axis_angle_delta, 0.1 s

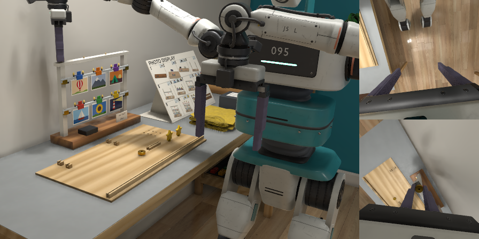R 238 -753 330, 0 -1 -100, -64 -77 1, 27. L 440 -5 262, 0 0 -100, 0 100 0, 128. Base. Camera 1202 332 574, -81 -49 -31, -53 85 3

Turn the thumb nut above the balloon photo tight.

right position: 0.0 0.0 -0.1; rotation: -0.91 -0.41 0.00 0.2; gripper: 4.8
left position: 0.0 0.0 0.0
base: 0.0 0.0 0.0
